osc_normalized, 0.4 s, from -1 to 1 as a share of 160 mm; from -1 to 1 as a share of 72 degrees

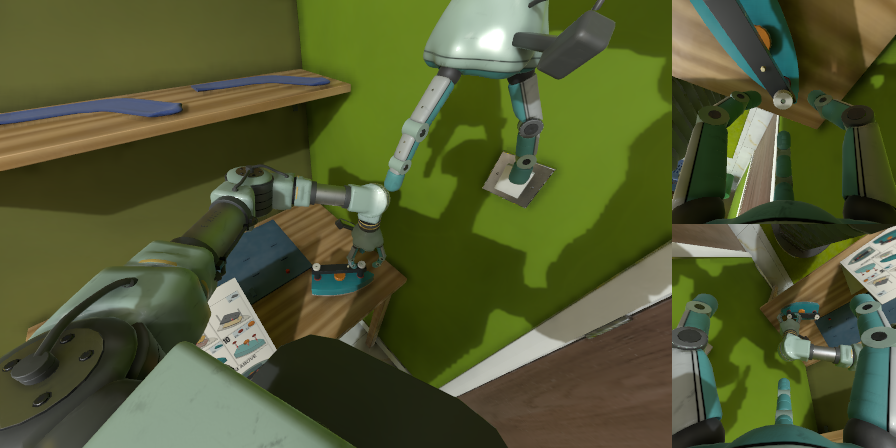R 383 25 586, 0 0 -100, 0 100 0, 142, tips 0 -82 147, 71 41 147, -71 41 147. L 531 138 141, 0 0 -100, 88 47 0, 59, tips 0 38 151, 32 -18 151, -32 -19 151. Base. Camera 101 36 719, 65 30 -70, 42 -91 0

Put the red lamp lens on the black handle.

[0.000, 0.000, 0.000, 0.000, 0.000, 0.000, -1.00, 0.000, 0.000, 0.000, 0.000, 0.000, 0.000, 0.000, 0.000, 0.000, 0.000, 0.000, 0.000, 0.000, 0.000, 0.000, -1.00, 0.000, 0.176, -0.033, 0.140, -0.082, -0.026, -0.141, -0.073, -0.026, 0.000, 0.000, 0.000]
